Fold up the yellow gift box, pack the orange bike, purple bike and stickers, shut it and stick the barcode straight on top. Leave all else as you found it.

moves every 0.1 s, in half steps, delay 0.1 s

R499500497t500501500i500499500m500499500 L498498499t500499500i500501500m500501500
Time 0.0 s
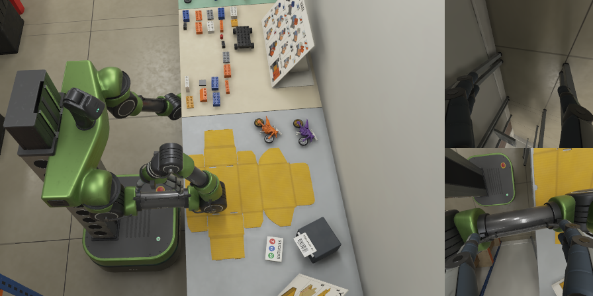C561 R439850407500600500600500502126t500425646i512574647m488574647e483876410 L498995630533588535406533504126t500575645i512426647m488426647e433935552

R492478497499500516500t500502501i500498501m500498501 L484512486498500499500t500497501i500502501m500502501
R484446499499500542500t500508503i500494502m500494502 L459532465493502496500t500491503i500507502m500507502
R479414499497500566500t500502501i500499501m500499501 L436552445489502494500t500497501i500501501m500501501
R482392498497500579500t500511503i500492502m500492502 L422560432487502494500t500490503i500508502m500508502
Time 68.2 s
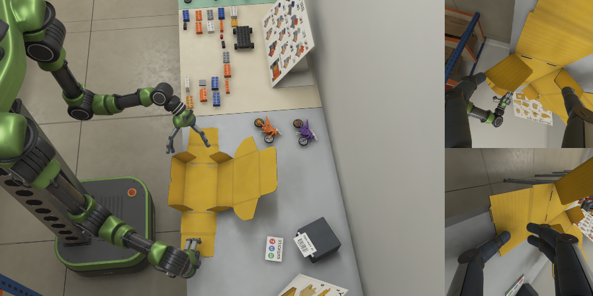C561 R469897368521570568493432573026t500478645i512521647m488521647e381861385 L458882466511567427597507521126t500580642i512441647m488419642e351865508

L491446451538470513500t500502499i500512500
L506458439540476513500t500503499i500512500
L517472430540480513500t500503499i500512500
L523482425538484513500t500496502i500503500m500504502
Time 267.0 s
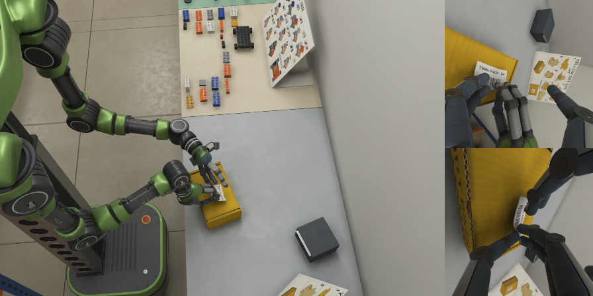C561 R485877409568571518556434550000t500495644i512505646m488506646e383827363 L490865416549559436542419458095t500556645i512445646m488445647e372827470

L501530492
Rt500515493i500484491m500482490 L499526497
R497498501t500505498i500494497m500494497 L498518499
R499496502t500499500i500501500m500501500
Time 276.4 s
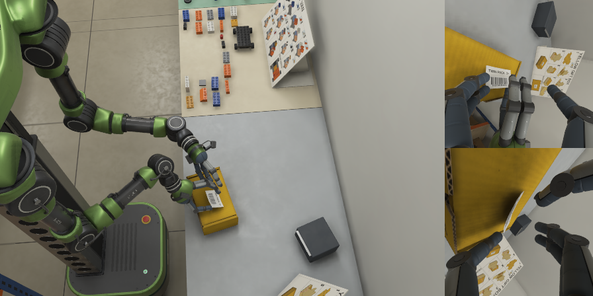C561 R484873406588548494538439569053t500464645i512534647m488534647e380827361 L486863416546560434540420455095t500556645i512445647m488444646e369827470

R493514496 L510526465
R492512497 L506518477
hold
L500502494
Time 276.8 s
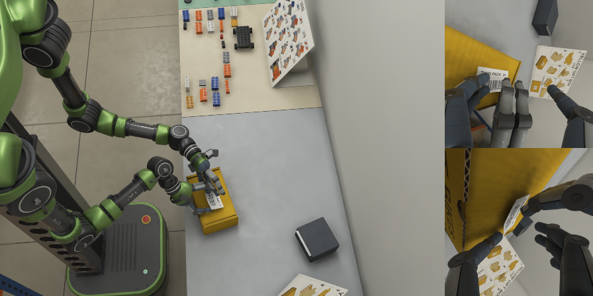C561 R483875405588548494538439569053t500464646i512534647m488534647e380827361 L488867412547559434540419456095t500556645i512445647m488444646e372827470

R498500499
hold
hold
L496502494
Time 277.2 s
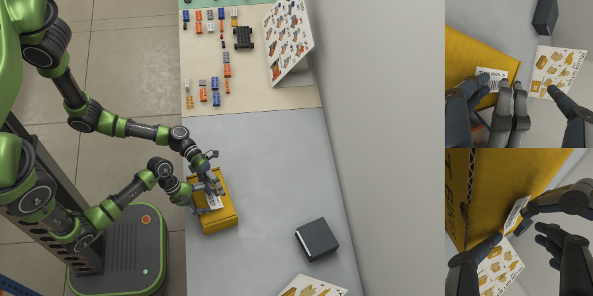C561 R483875405588548494538439569053t500464646i512534647m488534647e380827361 L488867412547559434540419456095t500556645i512445647m488444646e372827470

L495506490
L492510485
L492512485
L494514487
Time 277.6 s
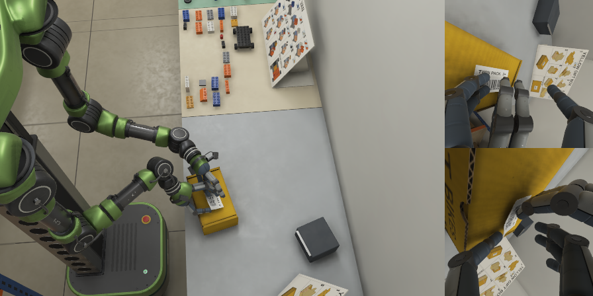C561 R483875405588548494538439569053t500464646i512534647m488534647e380827361 L487868410547559434540419456095t500556645i512445647m488444646e372827470

L494518492
L495520496
L497520497
R496498499
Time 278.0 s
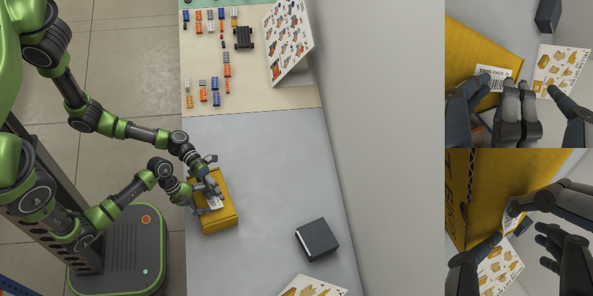C561 R483875405588548494538439569053t500464646i512534647m488534647e380827361 L487871409547559434540419456092t500556645i512448647m488446646e372827470

R497498497 L499512497i500496500m500498501
R494498492 Li500494500
R492498487t500499500 Li500493500m500495501
R491500484t500500499 Li500491500m500495500
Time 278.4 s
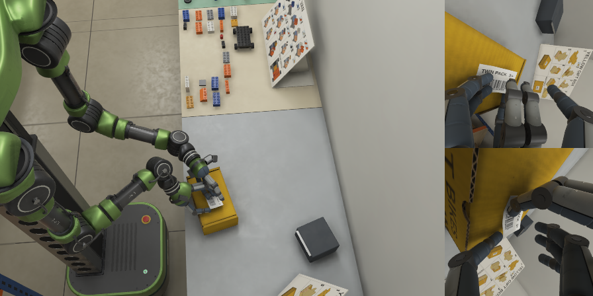C561 R482875405588548494538439569053t500464646i512534647m488534647e379827360 L487871409547559435540420456090t500556645i512450647m488448647e373827470

R492500487t500501500 Li500490499
R494500487t500501500 Li500489499m500494499
R495498490 Li500488499m500493499
R496498492 Li500487499m500492499
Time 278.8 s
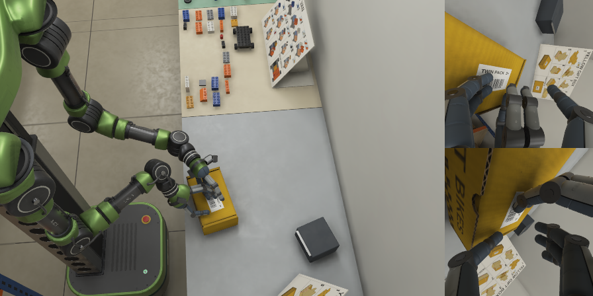C561 R481875403588548494538439569052t500465645i512534647m488534647e377827359 L487871409547559435540420456091t500556645i512450647m488448647e373827470

Li500486499
Li500485498m500492499
R499500497 Li500485498m500491498
Li500484498
Li500484498
Li500483498m500491499
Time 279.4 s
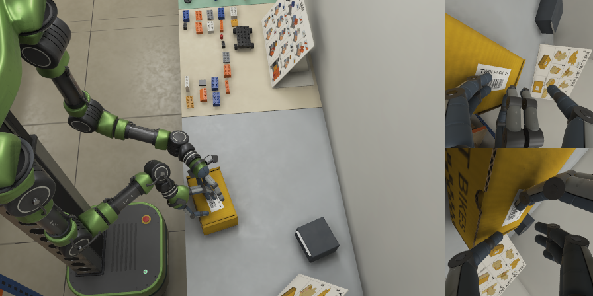C561 R481875402588548494538439569052t500465645i512534647m488534647e377827358 L487871409547559435540420456093t500556645i512448647m488445646e373827470

Li500482497
hold
R500502500 Li500481497m500491499
hold
Li500480496
hold
Li500479496
hold
Li500479496
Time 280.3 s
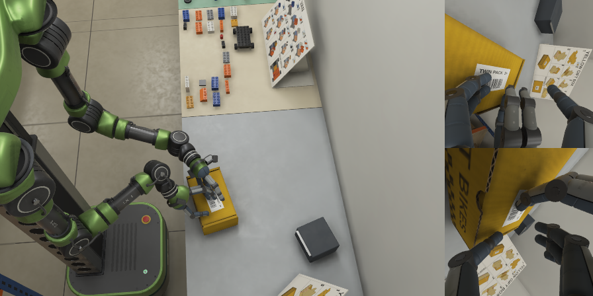C561 R481875402588548494538439569052t500465645i512534647m488534647e377827358 L487871409547559435540419456093t500556645i512447647m488445647e373827470

R494492485 Li500478495
R485482461
R481476437 L500512494i500477495m500491499
R488474422 L503510484501500503500
R496476417 L507510473505502504500i500477495
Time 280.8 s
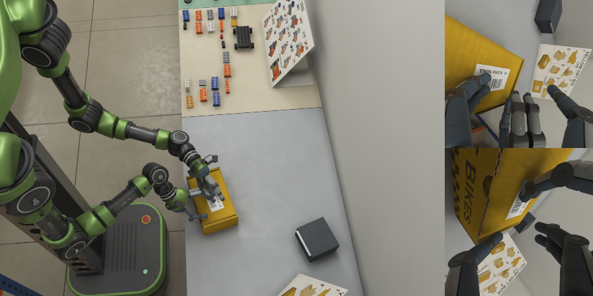C561 R479873396588548494538439569052t500465645i512534647m488534647e372827354 L487870408547559435540420456094t500556645i512446647m488444646e373827470

R502480412 L510512465506502506500m500493499
R504482411 L511514460508502507500
R506482411 L512516458508500507500m500496500
R506482411 L513518456506500508500i500483497m500498500
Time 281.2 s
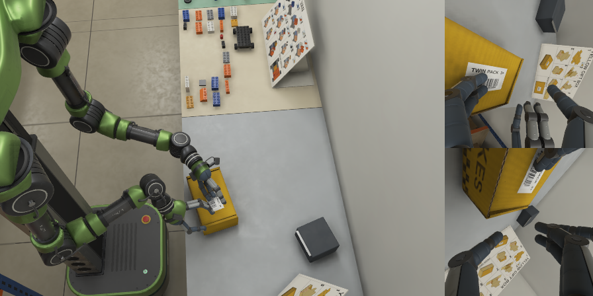C561 R479869383588548494538439569052t500465645i512534647m488534647e364825351 L489870404545564438542424451099t500556645i512440645m488440646e376827469

R506482411 L514518458506500508500i500484498m500499500
R504486425 L513518460506500508500i500485498m500500501
R503490453 L510518465504500506500i500486498m500501500
L508518469503500505500i500487498m500502500
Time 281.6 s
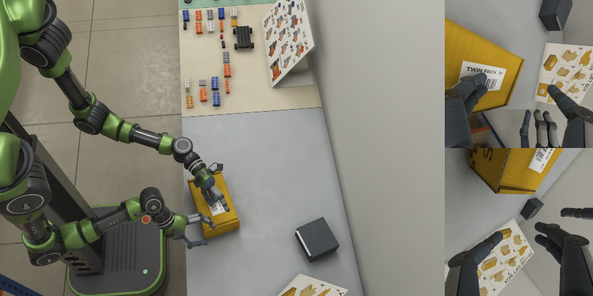C561 R480867369588548494538439569052t500465645i512534647m488534647e358824352 L491870399542570443545429446099t500556645i512440645m488440647e380827467

L506516475501502504500i500488499m500502500
L503516480499502504500m500503500
Li500489499
Li500489499
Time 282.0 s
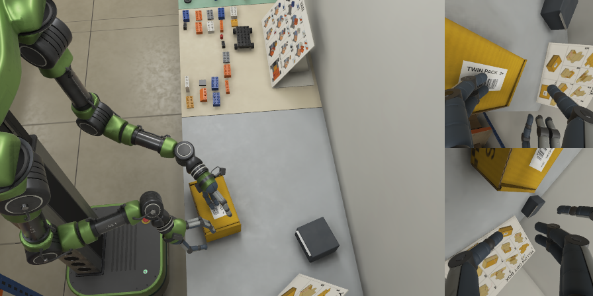C561 R480866368588548494538439569052t500465645i512534647m488534647e358824352 L492871396540573445547432444097t500556645i512442646m488443646e383826466

Li500489499
Lm500501500
Li500490500
Li500491500
hold
Li500492499
R503502497
Li500492499
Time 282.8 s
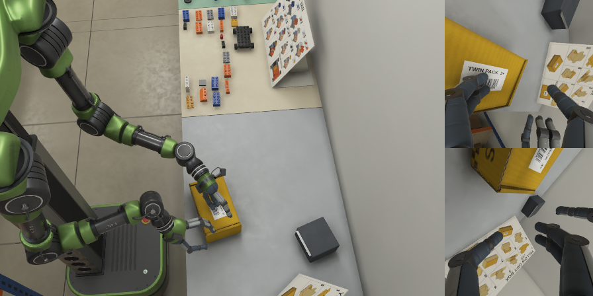C561 R480866368588548494538439569052t500465645i512534647m488534647e358824352 L492871396540573445547432444096t500556645i512442646m488444646e383826466

Li500493500
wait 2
Li500493500
hold
L499506497491500497500
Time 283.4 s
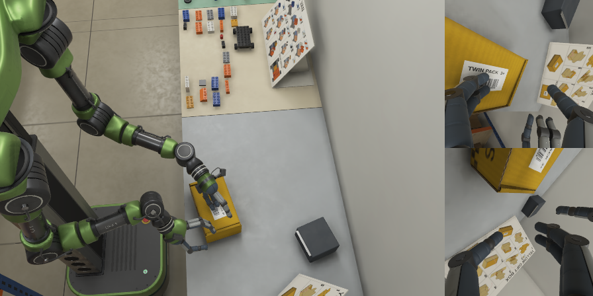C561 R480866368588548494538439569052t500465645i512534647m488534647e358824352 L492871396540573445547432444095t500556645i512444647m488444646e383826466

L498502499487500494500
L500500494485500493500i500493500
L503502486485500493500
L505504478487502494500
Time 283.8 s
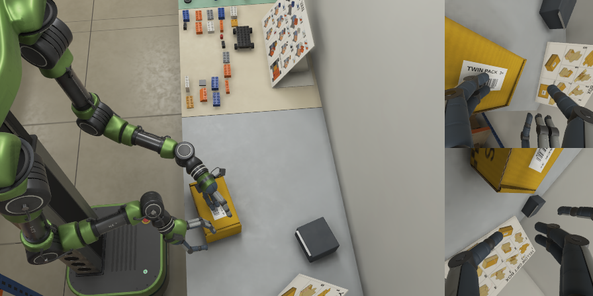C561 R480866368588548494538439569052t500465645i512534647m488534647e358824352 L492871395542570442546429447096t500556645i512443647m488444646e382826466

L506504475487502494500
L507504473487500494500i500494499
L504504474489500494500
L503508480491500495500
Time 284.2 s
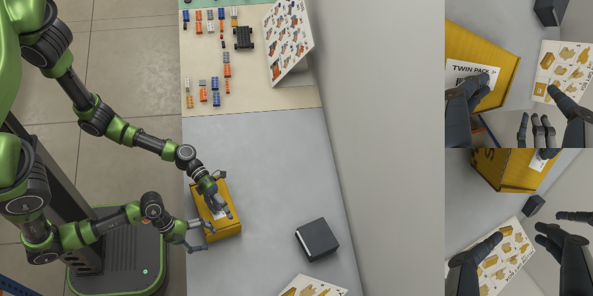C561 R480866368588548494538439569052t500465645i512534647m488534647e358824352 L494870392544566439543425450095t500556645i512444647m488444646e384826465

L501510485
L501510492
hold
hold
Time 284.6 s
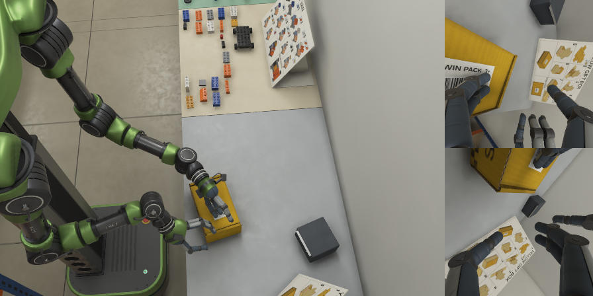C561 R480866368588548494538439569052t500465645i512534647m488534647e358824352 L494871390545564437542423452094t500556645i512446647m488444646e385826465

hold
R497494489 L492474512497500501500i500491499
R493488477 L481444532499500502500i500490499
R490482467 L465428562501500503500
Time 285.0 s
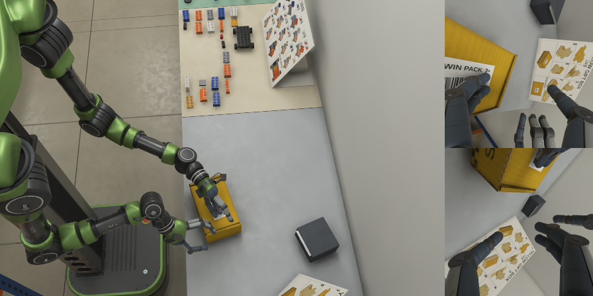C561 R480866366588548494538439569052t500465645i512534647m488534647e357824352 L493868391545564437542423452097t500556645i512440646m488444646e383826466

R486478466 L447434590503500503500i500502500
R484476467 L435446607505500504500i500506500
R485478468 L432454614507500504500
R491484476 L432458614507500504500i500504500
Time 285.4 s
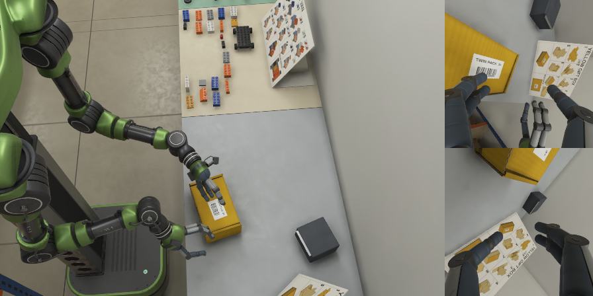C561 R478862361588548494538439569052t500465645i512534647m488534647e353823353 L484858406543566439544425450096t500556645i512443646m488444646e369827471

L435460613507500504500
L436462609507500504500
L440464602507500504500
L454474575
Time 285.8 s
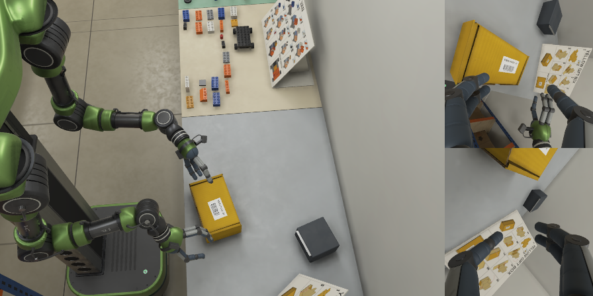C561 R478861359588548494538439569052t500465645i512534647m488534647e352823353 L474852424542569441545428447095t500556645i512444646m488444646e357826471

L470484547503500503500
hold
hold
L499498504
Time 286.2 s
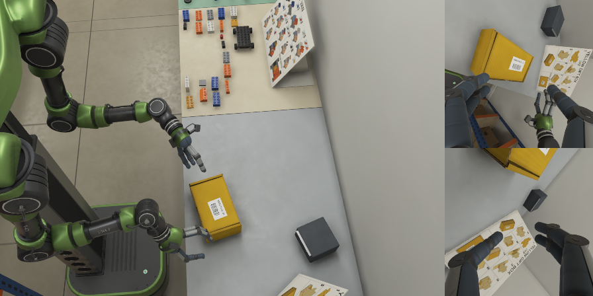C561 R478861359588548494538439569052t500465645i512534647m488534647e352823353 L471850429541571442546429446095t500556645i512444646m488444646e353825470

hold
R498500499
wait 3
R496498501
hold
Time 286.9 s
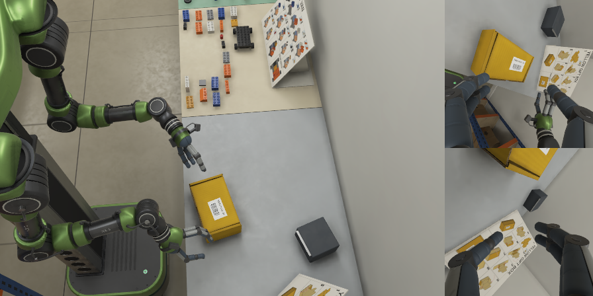C561 R478861359588548494538439569052t500465645i512534647m488534647e352823353 L471850430541571442546430446095t500556645i512444646m488444646e353825470

L498500499
hold
hold
hold
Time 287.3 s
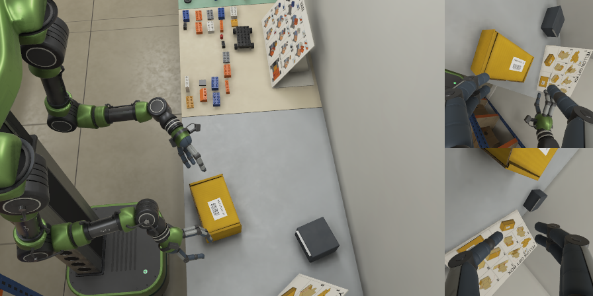C561 R478861359588548494538439569052t500465645i512534647m488534647e352823353 L471850430541571442546430446095t500556645i512444646m488444646e353825470

hold
hold
hold
hold
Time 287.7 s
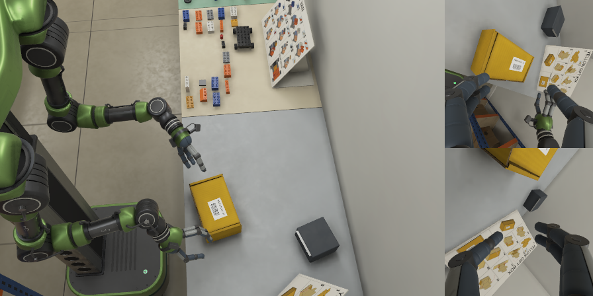C561 R478861359588548494538439569052t500465645i512534647m488534647e352823353 L471850430541571442546430446095t500556645i512444646m488444646e353825470

hold
hold
hold
hold
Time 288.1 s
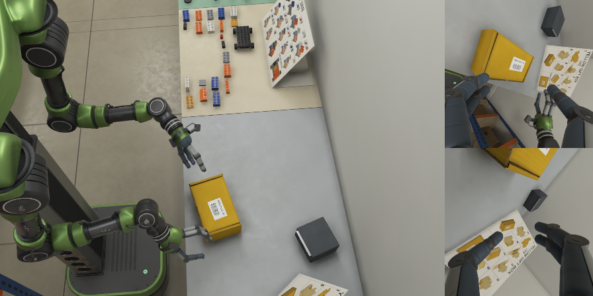C561 R478861359588548494538439569052t500465645i512534647m488534647e352823353 L471850430541571442546430446095t500556645i512444646m488444646e353825470

done
